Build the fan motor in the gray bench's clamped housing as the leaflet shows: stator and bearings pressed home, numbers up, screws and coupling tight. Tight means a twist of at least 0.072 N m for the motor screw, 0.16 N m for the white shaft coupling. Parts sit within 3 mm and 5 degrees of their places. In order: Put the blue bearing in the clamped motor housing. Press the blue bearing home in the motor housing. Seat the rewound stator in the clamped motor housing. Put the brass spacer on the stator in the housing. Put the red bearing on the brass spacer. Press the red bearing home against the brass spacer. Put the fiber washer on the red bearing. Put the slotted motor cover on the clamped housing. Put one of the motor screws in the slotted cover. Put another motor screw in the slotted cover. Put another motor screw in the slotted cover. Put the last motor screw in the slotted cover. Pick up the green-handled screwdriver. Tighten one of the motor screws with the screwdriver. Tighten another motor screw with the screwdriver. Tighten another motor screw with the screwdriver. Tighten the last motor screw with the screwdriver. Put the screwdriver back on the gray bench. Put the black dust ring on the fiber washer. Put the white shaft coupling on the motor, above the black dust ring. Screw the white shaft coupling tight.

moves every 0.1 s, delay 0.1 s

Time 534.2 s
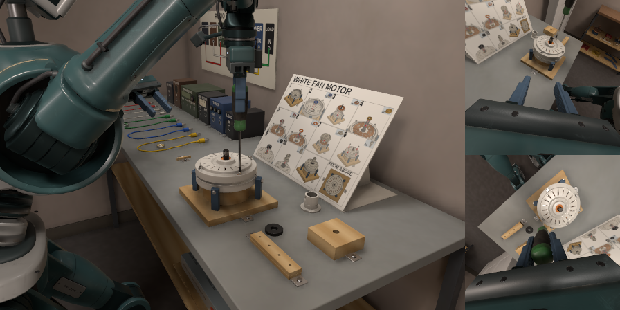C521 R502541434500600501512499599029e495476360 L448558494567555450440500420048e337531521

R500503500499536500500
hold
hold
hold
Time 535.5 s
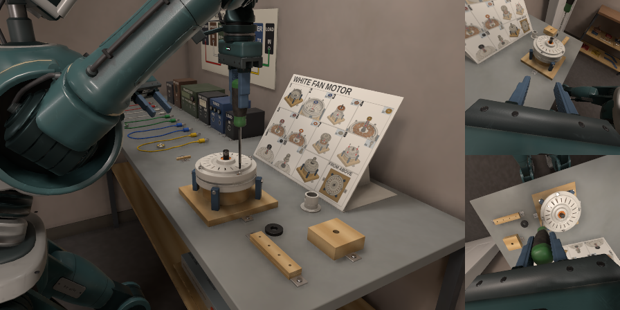C521 R502539434500600500429500570029e501483359 L448558494567555450440500420048e337531521

R501500499500441501500
R501501500500441500500e510514500
R501501501501441500500
R501500501501440500500
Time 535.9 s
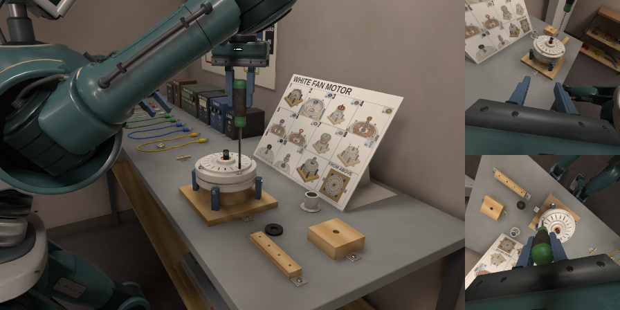C521 R503539434500600500400500502029e506489359 L448558494567555450440500420048e337531521

R501500501500440500500e507513502
R501500501500441500500
R500500501500441500500
R500501501500441500500e506511503
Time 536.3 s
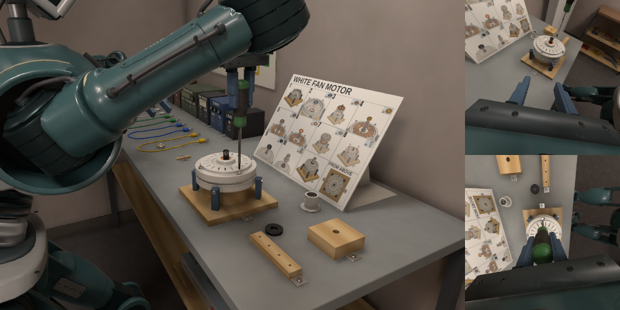C521 R503539434499600500435500424029e509496360 L448558494567555450440500420048e337531521

R500501502500441499500
R499500502500440499500
R499501501500440500500
R500501501500440500500e504510503
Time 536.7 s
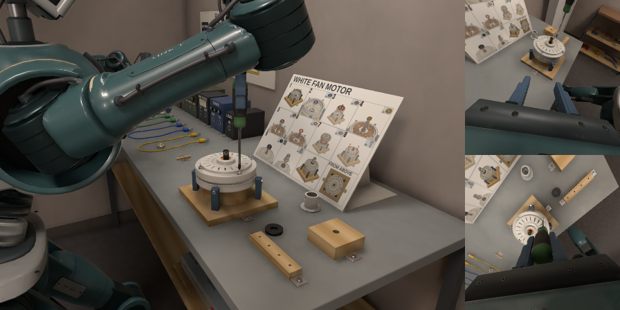C521 R503539435500600500517500402029e511501362 L448558494567555450440500420048e337531521

R500500501500441500500
R499500501500440500500
R498501500500444500500
R499504500500465500500
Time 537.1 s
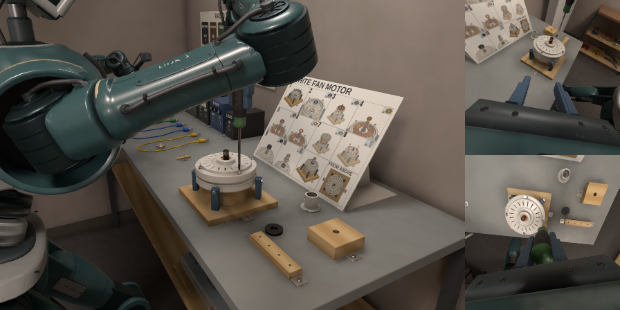C521 R503540435499600500587501450029e513506363 L448558494567555450440500420048e337531521

R500506500500492499500
R500504500500522500500e498494497
R500502500500546501500e497490496
R501501500500558501500
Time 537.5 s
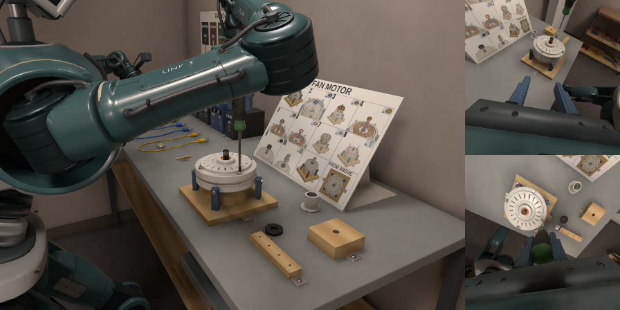C521 R503541435500600500585500448029e513504363 L448558494567555450440500420048e337531521

R501502499500560501500
R500502499500560501500e496490495
R500502499500560501500
R500502499500560501500
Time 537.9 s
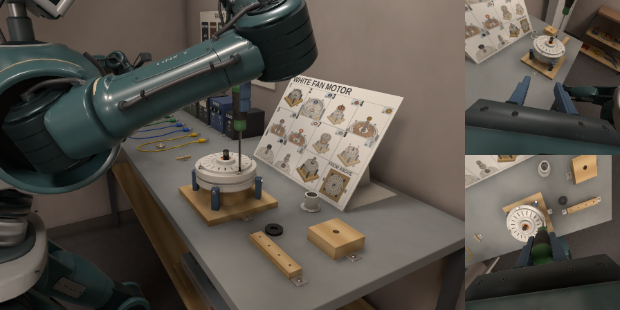C521 R503541435500600500515500401029e511500361 L448558494567555450440500420048e337531521

R500502499500560501500e495489495
R499502499500559501500
R499502499500559500500
R498502499500559500500e493487496
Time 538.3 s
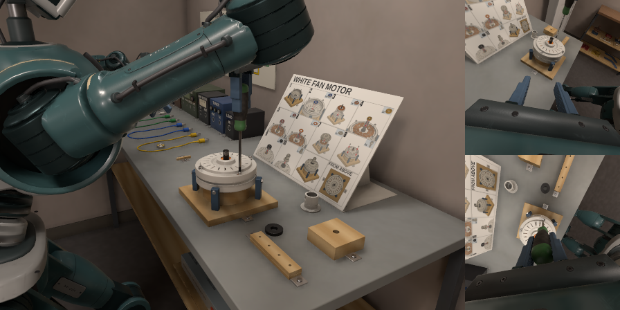C521 R503541434500600500433500426029e509495360 L448558494567555450440500420048e337531521

R499502499500559501500
R499502499500560501500
R498502500500560500500e491485498
R498502500500560500500
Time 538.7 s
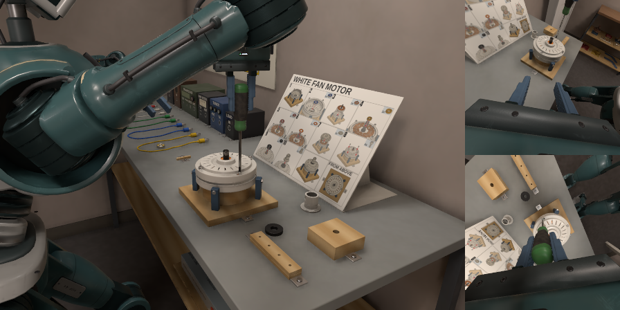C521 R503541434500600500401500516029e505489359 L448558494567555450440500420048e337531521

R498502500500560500500
R499502500500559500500e489485501
R499503501500559500500
R499503501499559500500
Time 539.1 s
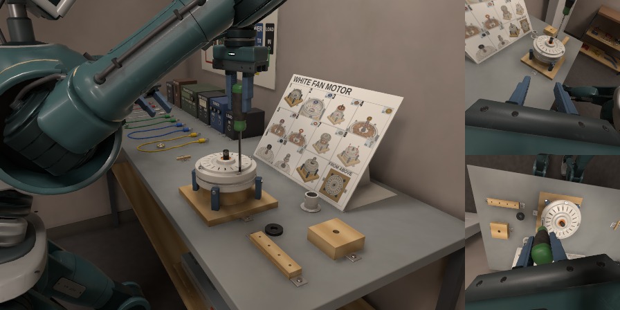C521 R502541434500600500440500580029e501483359 L448558494567555450440500420048e337531521

R499503501499560500500e486483504
R500503500500560500500
R500503500500555500500
R500503500499535500500
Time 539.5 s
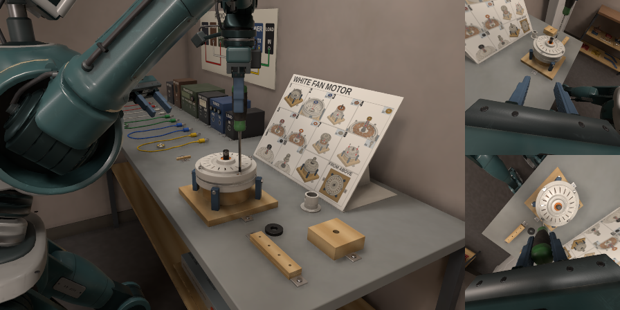C521 R502541434500600501523499597029e495476360 L448558494567555450440501420048e337531521

hold
R500503499499502501500
hold
R500502499
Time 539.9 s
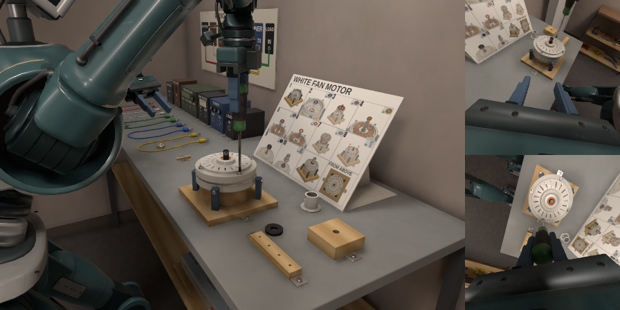C521 R502541434500600501543499590029e494475360 L448558494567555450440500420048e337531521

R500497500
R500491500499495500500
R500491499499475500500e503502499
R500496499500453500500e510509497
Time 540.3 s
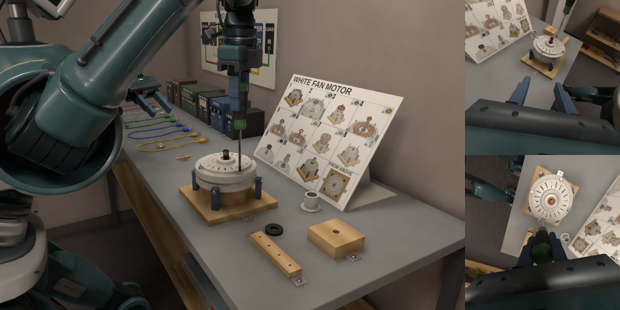C521 R502539434500600500537500593029e495476360 L448558494567555450440500420048e337531521

R500500499500443500500e514515496
R501501499500440500500
R501500499500441500500
R501500500501441500500e512515498
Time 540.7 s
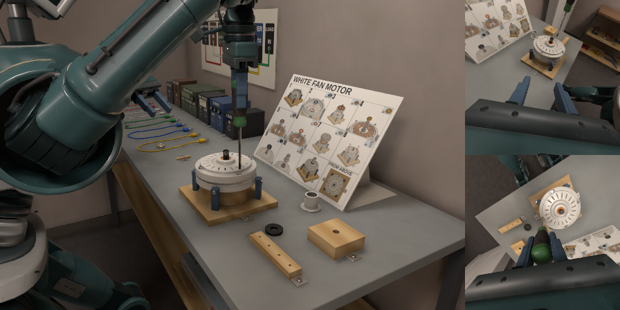C521 R502539434500600500455500589029e501483359 L448558494567555450440500420048e337531521

R501501500501441500500
R501501500500441500500
R501500500500441500500e509514501
R501500500500441500500
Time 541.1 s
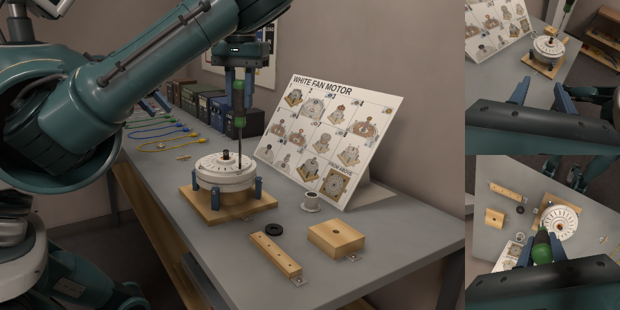C521 R503539434500600500403500523029e505489359 L448558494567555450440500420048e337531521

R501500500500441500500
R501501501500440500500e507512503
R501500501500440500500
R500500502500440500500
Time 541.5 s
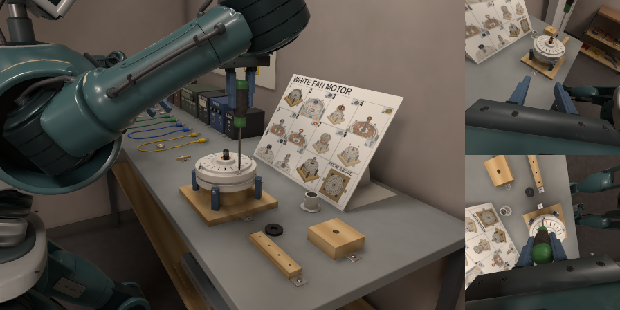C521 R503539434500600500420500440029e509495360 L448558494567555450440500420048e337531521

R500501502500441500500
R500501501500440500500e505511504
R500500501500440500500
R499500501500440500500
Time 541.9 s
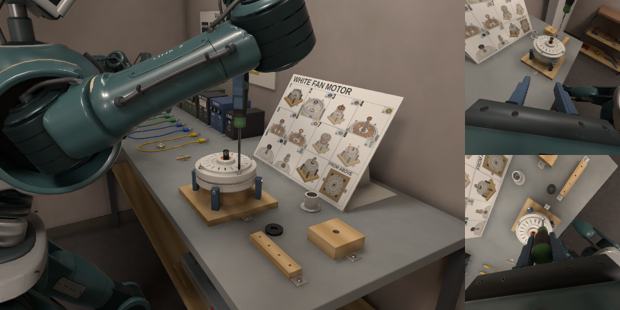C521 R503540434499600500496500400029e511500362 L448558494567555450440500420048e337531521

R499501502500441500500e504510504
R499501501500441499500
R499500501500440499500
R499501500500445500500
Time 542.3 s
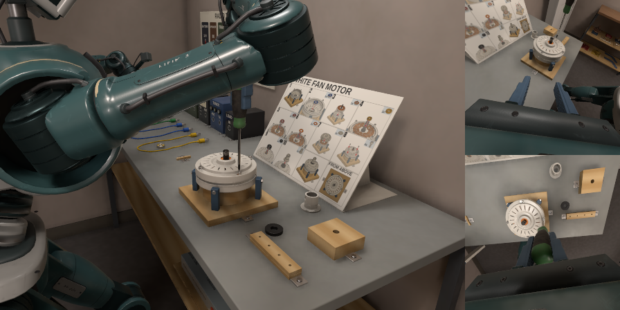C521 R503540435500600500574500433029e513505363 L448558494567555450440500420048e337531521

R499503500500465500500
R500506500500491500500e500500499
R500504500500522500500
R500502500500547501500
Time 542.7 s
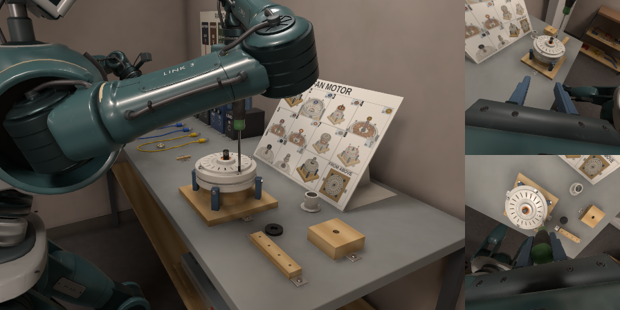C521 R503541435500600500593500464029e513506363 L448558494567555450440500420048e337531521

R501501499500558501500
R501501499500560501500e497491495
R500502499500559501500
R500502499500559501500e496489495
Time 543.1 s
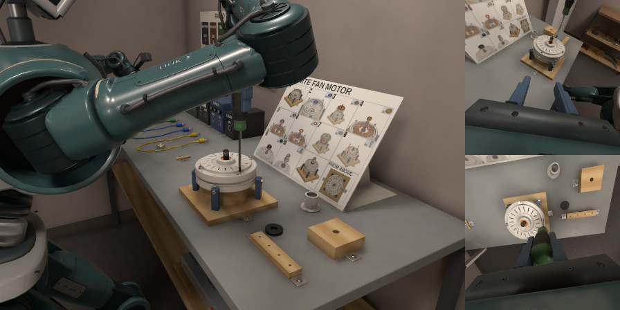C521 R503541435500600500535500407029e512502362 L448558494567555450440500420048e337531521

R500502499500560501500
R500502499500559501500
R499502499500559501500e495489496
R499502499500560501500
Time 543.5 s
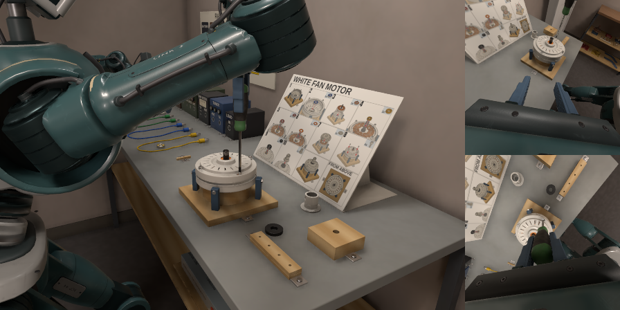C521 R504541434500600500451500413029e510497360 L448558494567555450440500420048e337531521

R498502499500560500500
R498502499500559500500e493487497
R498502499500559500500
R499502500500559501500
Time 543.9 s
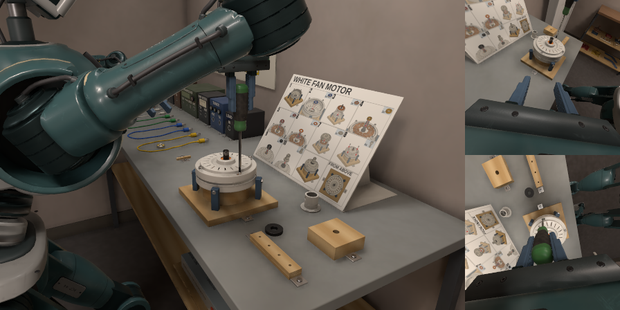C521 R503541434500600500402500482029e507492359 L448558494567555450440500420048e337531521

R499502500500560501500e491486499
R498502500500560500500
R498502500500559500500
R499502501500560500500
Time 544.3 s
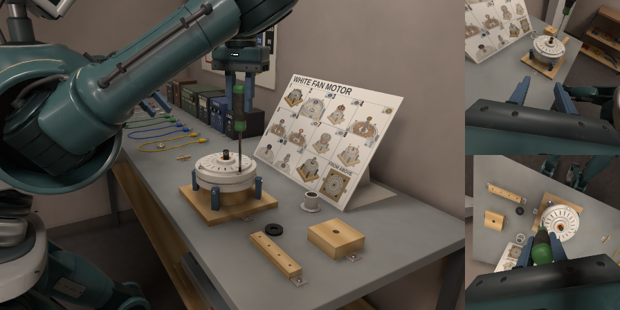C521 R502541434500600500424500565029e503486358 L448558494567555450440500420048e337531521

R499503501499560501500e488484503
R499503501499560500500
R499503501499560500500
R500503501499555500500
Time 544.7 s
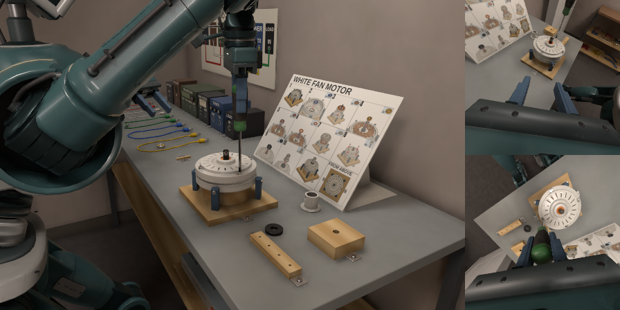C521 R502541434500600501502499600029e498479360 L448558494567555450440500420048e337531521

R500503500499535501500
hold
R500503499499502500500
hold
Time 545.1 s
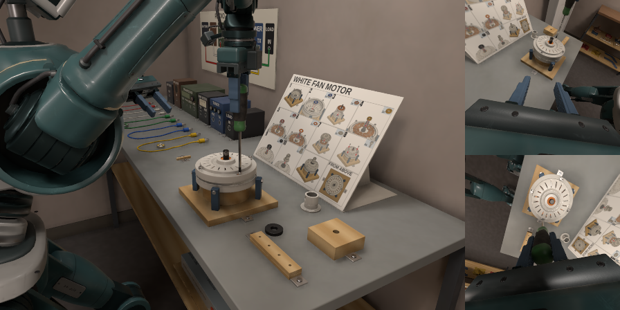C521 R502541435500600501543499590029e496477360 L448558494567555450440500420048e337531521

hold
R500497499
R500491499499495500500
R500491499499475500500e502502499
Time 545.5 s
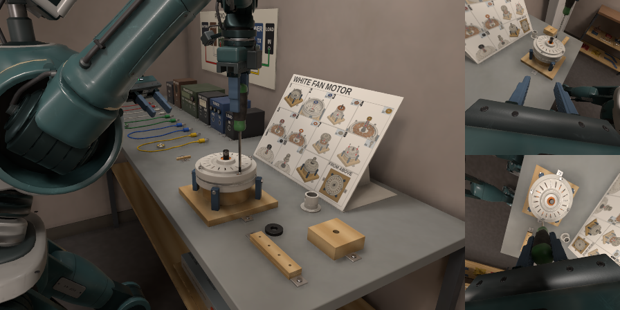C521 R502540434500600500541500591029e496477360 L448558494567555450440500420048e337531521

R500496499500453500500e509509498
R500500500500442500500e514515497
R501501499500441500500
R501501499500440500500
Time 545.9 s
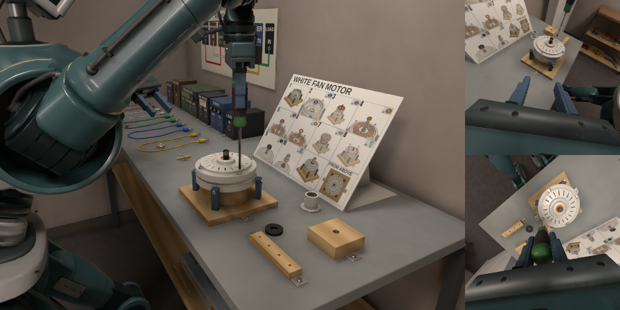C521 R502539434500600500467500594029e500482359 L448558494567555450440500420048e337531521

R501500499500440500500e511515498
R501500500501440500500
R501500500500441500500
R501501500500440500500e508513501
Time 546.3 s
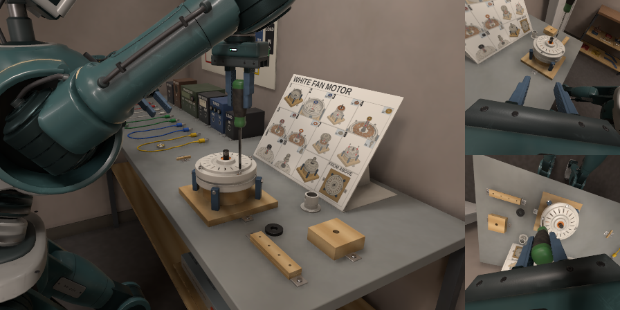C521 R503539434500600500406500533029e505489359 L448558494567555450440500420048e337531521

R502500501500441500500
R501500501500440500500
R501500501500440500500
R501501501500441500500e506511503
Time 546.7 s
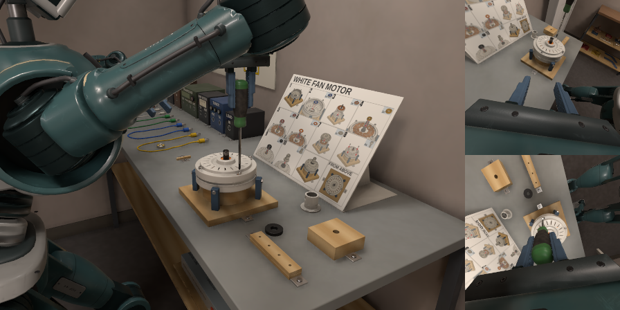C521 R503539434500600500414500449029e509495360 L448558494567555450440500420048e337531521

R501501501500441500500
R500500502500440500500
R500500502500441500500
R499501501500440500500e504510504
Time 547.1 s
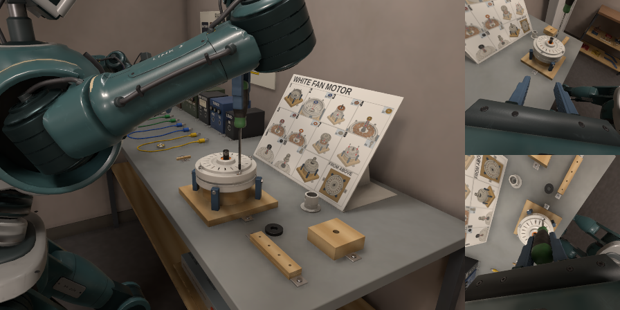C521 R503540434500600500485500401029e511500361 L448558494567555450440500420048e337531521

R499501501500441500500
R499500501500441500500
R499500501500441500500e501503502
R499501500500440499500e499497500
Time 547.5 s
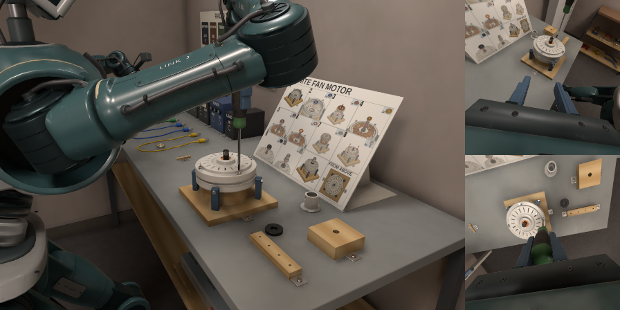C521 R503540435499600500566501425029e513504363 L448558494567555450440500420048e337531521

R498501500500444499500
R499504500500466500500
R500506500500491500500
R501504500500522500500
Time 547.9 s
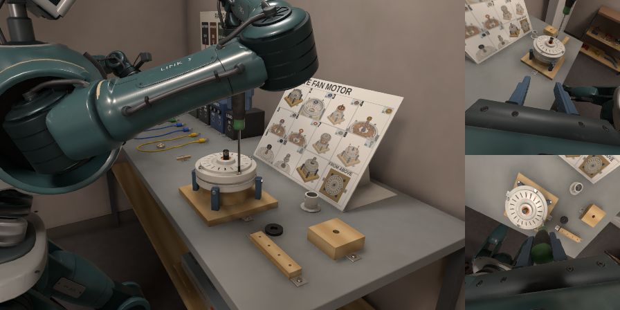C521 R503541435500600500595500467029e513505363 L448558494567555450440500420048e337531521

R501502500500546501500e497491497
R501502500500558501500
R501502499500561501500
R500502499500560501500e495489496
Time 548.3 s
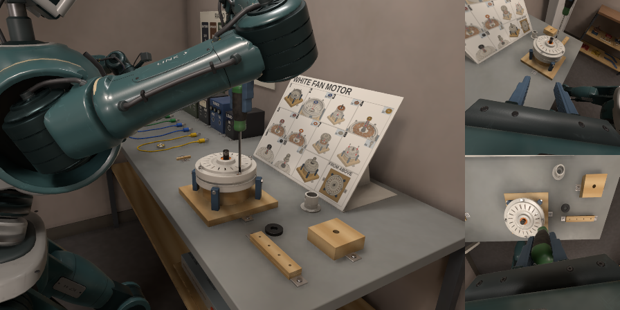C521 R503542435500600500546500411029e512501362 L448558494567555450440500420048e337531521

R500502499500560501500
R500502499500559500500
R499502499500559501500
R499502499500560501500e494487496
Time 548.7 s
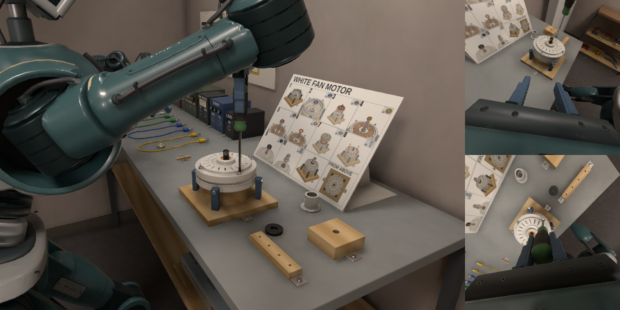C521 R503542434500600500461500408029e510497360 L448558494567555450440500420048e337531521

R499502499500560501500
R498502499500559500500
R498502499500559500500
R499502499500560501500
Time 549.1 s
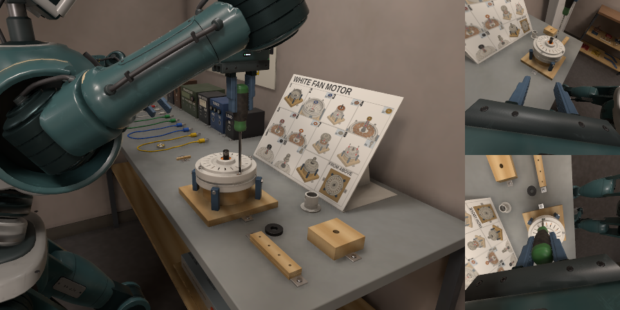C521 R503541434500600500404500472029e507491359 L448558494567555450440500420048e337531521

R499502500500559501500
R498502500500560500500
R498502500500560500500
R499503500500560500500e489485501
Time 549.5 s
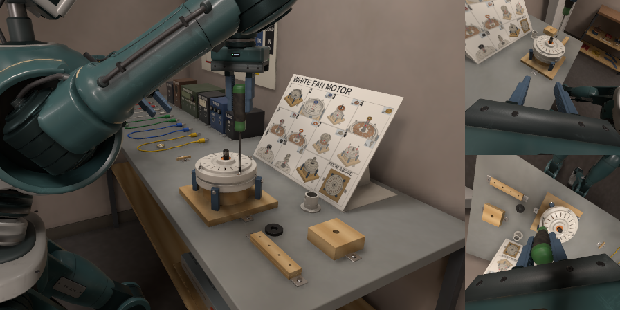C521 R502541434500600500417500556029e504486359 L448558494567555450440500420048e337531521

R499503501500560501500
R499503501499560500500
R499503501499559500500e486483504
R500503501499559500500
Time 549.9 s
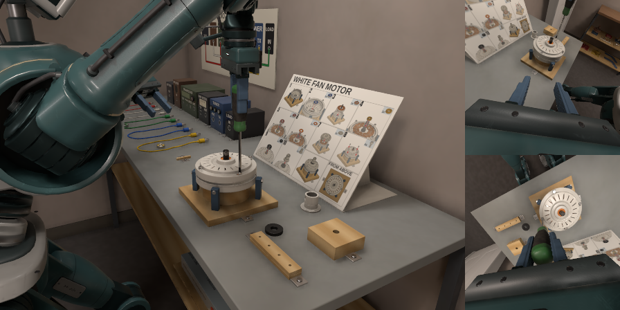C521 R502541434500600500490500600029e498479359 L448558494567555450440500420048e337531521

R500503500499556500500
R500503500499535500500
R500503499499514500500
R500503499
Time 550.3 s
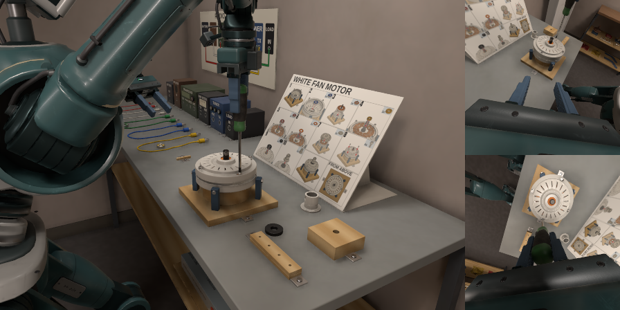C521 R502541435500600501543499590029e494475361 L448558494567555450440500420048e337531521

hold
R500502499
R500497499
R500492499499495500500
R500491499499475500500
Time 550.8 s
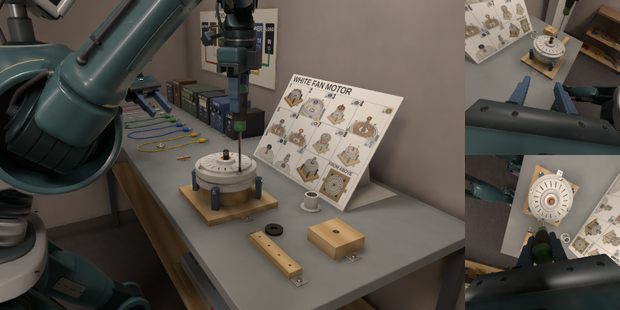C521 R502540434500600500541500591029e494475360 L448558494567555450440500420048e337531521

R500496499500453500500e510510497
R501500499500442500500e513514496
R500500499500441500500
R500500499500441500500
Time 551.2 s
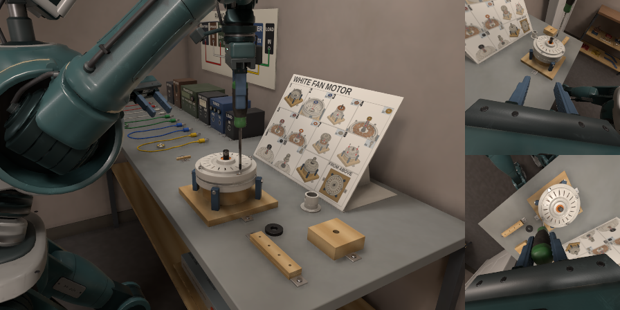C521 R502539434500600500467500594029e499481359 L448558494567555450440500420048e337531521

R501501500500440501500e512516498
R501501500500440501500
R501500500501440500500
R501500500501440500500e510514500
